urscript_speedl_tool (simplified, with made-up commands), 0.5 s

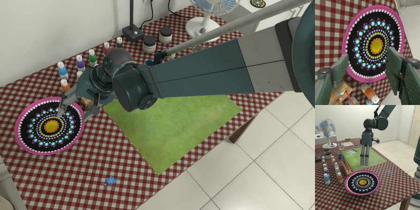R -223 784 492, -54 84 -3, -84 -54 -2, 80. Camera 948, 8 82 57, 100 -9 0

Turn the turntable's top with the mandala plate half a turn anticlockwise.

speedl(in_tool([0.003, 0.102, 0.105, 0.70, 0.00, 0.00]), a=5)
rq_move(0)
